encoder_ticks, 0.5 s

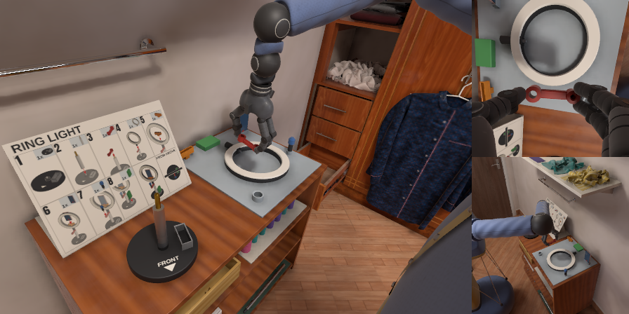R joints 108 36 -115 118 -73 -5 -20, 713 -182 176, 18 -7 -98, -97 -16 -16, 74, tips 0 -49 176, 15 46 178, -15 48 178. Torso joints 638. Base. Camera 178 380 617, 60 -57 -56, -65 -75 7
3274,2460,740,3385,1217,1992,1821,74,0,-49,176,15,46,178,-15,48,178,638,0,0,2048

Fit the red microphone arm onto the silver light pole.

3271,2297,792,3399,1175,2023,2072,59,0,-26,172,15,30,176,-15,29,175,638,0,0,2048
